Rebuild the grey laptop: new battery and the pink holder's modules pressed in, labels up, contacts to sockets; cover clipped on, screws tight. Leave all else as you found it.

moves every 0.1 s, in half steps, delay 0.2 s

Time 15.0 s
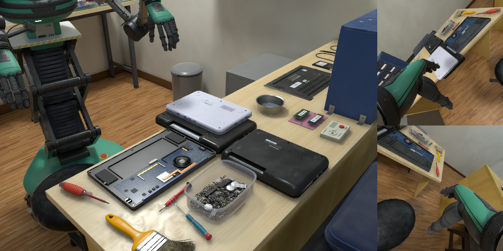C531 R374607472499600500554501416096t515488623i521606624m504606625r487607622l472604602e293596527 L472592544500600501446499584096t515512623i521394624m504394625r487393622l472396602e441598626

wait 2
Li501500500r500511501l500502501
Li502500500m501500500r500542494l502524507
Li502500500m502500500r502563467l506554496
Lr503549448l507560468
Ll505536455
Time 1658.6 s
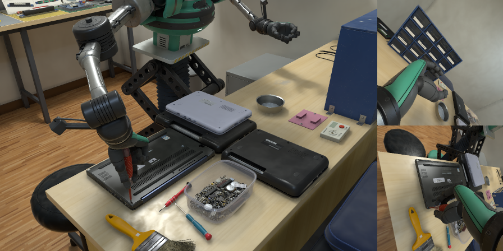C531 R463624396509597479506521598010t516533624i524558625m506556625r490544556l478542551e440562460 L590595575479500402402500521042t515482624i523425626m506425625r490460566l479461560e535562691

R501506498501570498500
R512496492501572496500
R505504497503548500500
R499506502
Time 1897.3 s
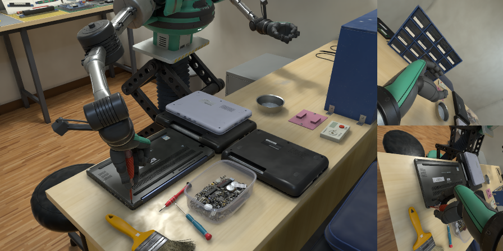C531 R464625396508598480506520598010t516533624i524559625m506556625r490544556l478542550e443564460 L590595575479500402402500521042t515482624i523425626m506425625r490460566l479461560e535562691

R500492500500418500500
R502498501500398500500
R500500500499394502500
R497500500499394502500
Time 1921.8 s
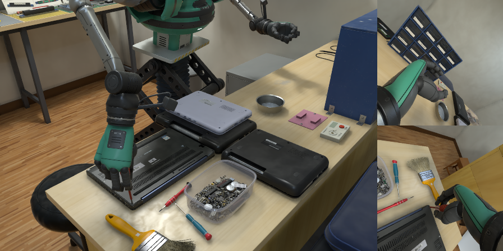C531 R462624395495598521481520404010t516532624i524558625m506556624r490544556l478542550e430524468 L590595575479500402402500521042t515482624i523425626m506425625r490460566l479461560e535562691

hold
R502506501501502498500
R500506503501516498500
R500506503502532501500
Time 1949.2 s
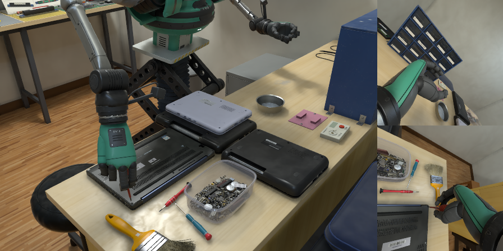C531 R462622394486597517528521406010t516532624i524558626m506556625r490544556l478542550e426524471 L590594575479500402402500521042t515482624i523425626m506425625r490460566l479461560e535562691

R502506501
R502512501t501521492i498490496m500493497
R502512501t501522492
R501508498
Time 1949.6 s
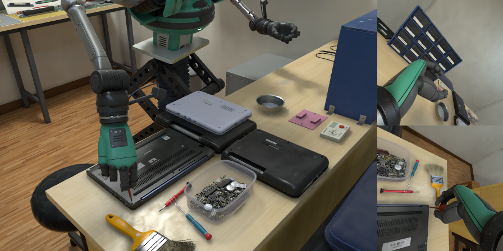C531 R462623394486597517528521406010t516532624i524558626m506556625r490544556l478542550e426524470 L590594575479500402402500521042t515482624i523425626m506425625r490460566l479461560e535562691

Rt501521492
hold
hold
R499502502
hold
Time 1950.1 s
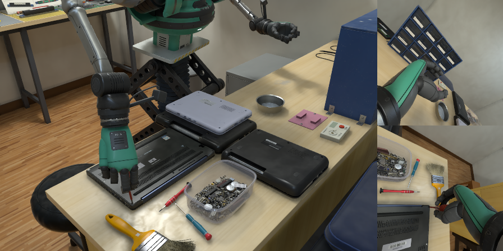C531 R462624394486597517528521406010t516533624i524558625m506556625r490544556l478542550e427525470 L590595575479500402402500521042t515482624i523425626m506425625r490460566l479461560e535562691

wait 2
R500498500
hold
R500496500
R499498502
hold
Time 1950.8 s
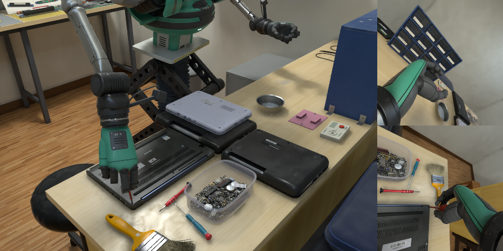C531 R462624394486597517528521406010t516533624i524559625m506556625r490544556l478542550e427525470 L590595575479500402402500521042t515482624i523425626m506425625r490460566l479461560e535562691

R500502500
hold
hold
hold
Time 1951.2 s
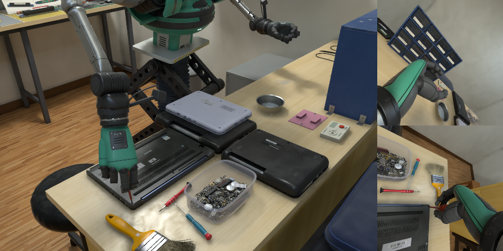C531 R462624394486597517528521406010t516533624i524558625m506556625r490544556l478542550e427525470 L590594575479500402402500521042t515482624i523425626m506425625r490460566l479461560e535562691

R499502502500512500500
R499504502500524500500
R499504502500528500500
R498506499500526500500
R498506499500516500500
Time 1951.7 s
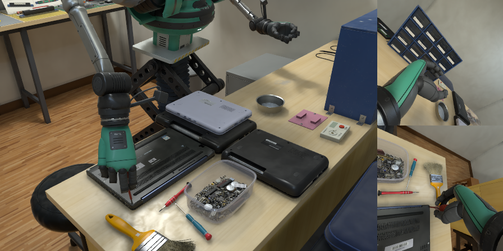C531 R462624395487598518520521404010t516533624i524558625m506556625r490544556l478542550e427524470 L590594575479500402402500521042t515482624i523425626m506425625r490460566l479461560e535562691

hold
hold
R500506500502512501500
R499508502502524501500
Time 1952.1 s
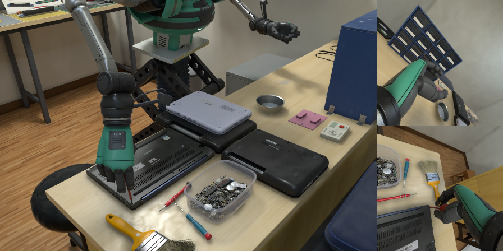C531 R462624394490598519508520402010t516532624i524558625m506556625r490544556l478542550e428524469 L590595575479500402402500521042t515482624i523425626m506425625r490460566l479461560e535562691

R499508502500530500500
R499508502500528500500
hold
R499508502503506500500
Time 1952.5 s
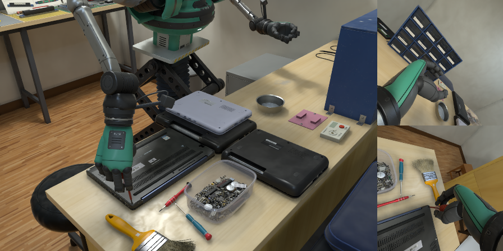C531 R462624395492598520495520402010t516533624i524558625m506556625r490544556l478542550e429524469 L590595575479500402402500521042t515482624i523425626m506425625r490460566l479461560e535562691

hold
R500508500500500500500
hold
hold
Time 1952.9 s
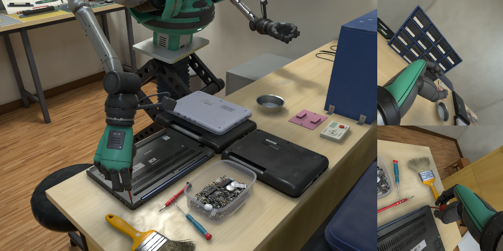C531 R462624395494597521487521403010t516533624i524558625m506556625r490544556l478542550e429524468 L590595575479500402402500521042t515482624i523425626m506425625r490460566l479461560e535562691

R500508503502512501500
R500508503503524500500
R500508503501528498500
R499508504500526500500
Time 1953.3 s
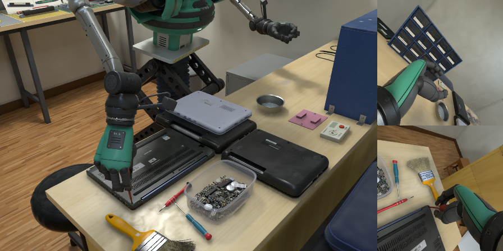C531 R462624395494598521484520403010t516533624i524558625m506556625r490544556l478542550e430524468 L590595575479500402402500521042t515482624i523425626m506425625r490460566l479461560e535562691

R500508503502516501500
hold
hold
hold
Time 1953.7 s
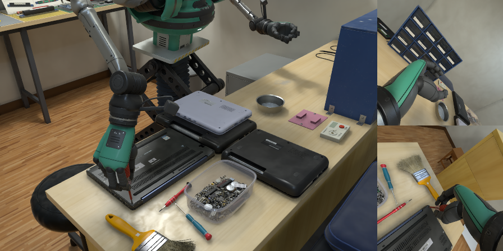C531 R462624395498598522468520407010t516533624i524558625m506556625r490544556l478542550e430525467 L590595575479500402402500521042t515482624i523425626m506425625r490460566l479461560e535562691

R499508502501512498500
R500508503501524498500
R500508503502528501500
R500508503502528501500
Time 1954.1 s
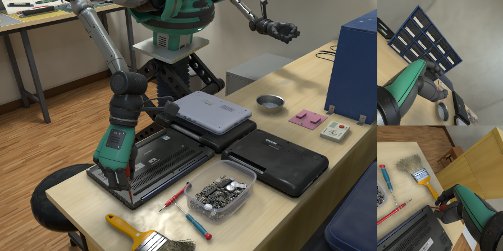C531 R462624395499598522465520409010t516533624i524558625m506556625r490544556l478542550e430526467 L590594575479500402402500521042t515482624i523425626m506425625r490460566l479461560e535562691

hold
hold
hold
R499508502503512500500
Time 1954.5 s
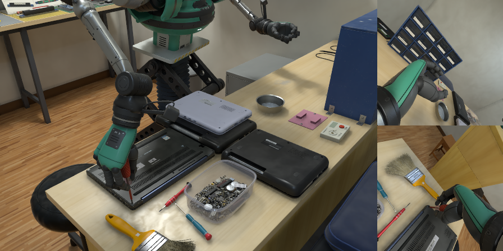C531 R462624395503598522449520416010t516533624i524558625m506556625r490544556l478542550e431527466 L590595575479500402402500521042t515482624i523425626m506425625r490460566l479461560e535562691

R499508502503524500500
R502508501500530500500e499522494
R502508501500528500500e499522494
Re501514496
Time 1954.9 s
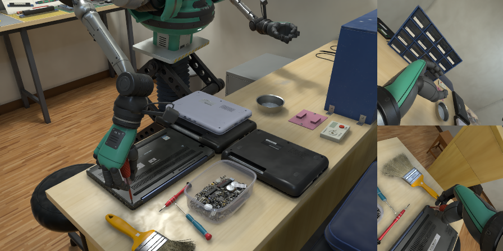C531 R462624395505597522443521421010t516533624i524558625m506556625r490544556l478542550e431528466 L590595575479500402402500521042t515482624i523425626m506425625r490460566l479461560e535562691

R500508500503506500500
hold
Rm499492496
R500508503500502500500
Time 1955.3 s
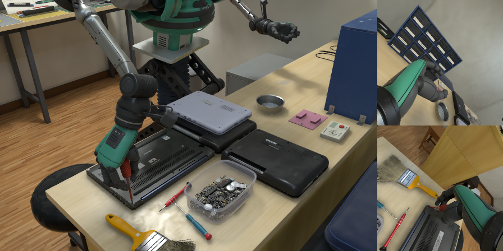C531 R462624395508598521433520429010t516533624i524558625m506556625r490544556l478542550e431531465 L590594575479500402402500521042t515482624i523425626m506425625r490460566l479461560e535562691

R500508503500512500500
R499508502500522500500
R499508502502526501500
R499508502502526501500
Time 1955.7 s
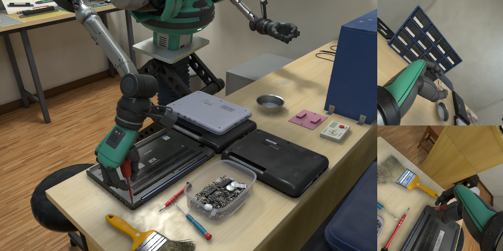C531 R462624396509598520430520431010t515533624i523558625m505556624r490544556l478542550e431531465 L590594575479500402402500521042t515482624i523425626m506425625r490460566l479461560e535562691

R499508502503518500500
hold
hold
R500508500500510500500
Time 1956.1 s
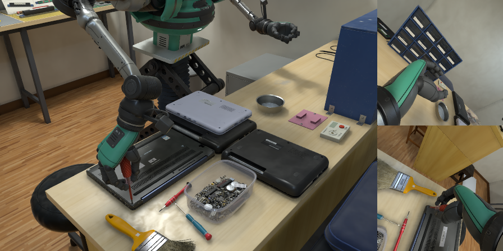C531 R462624396512598519420520444010t515533624i523558625m505556624r490544556l478542550e432534464 L590595575479500402402500521042t515482624i523425626m506425625r490460566l479461560e535562691

R502508501500522500500
R502506501502528501500
R500506500502528501500
hold
